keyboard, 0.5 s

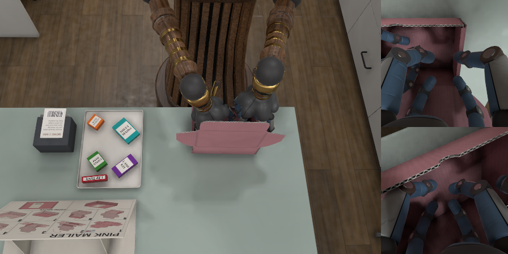R 153 1166 489, 40 91 -13, 38 -30 -87, 38, tips 0 -33 182, 25 0 179, 0 25 179, -34 1 182. L 247 1091 493, -1 99 -10, 71 8 69, 58, tips 0 39 179, 38 0 179, 0 -39 179, -39 0 179. Base. Camera 2040, 3 92 40, 100 -4 0

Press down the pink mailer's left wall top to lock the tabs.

R> x6 thumb 0 8 -3 ring 6 0 -2
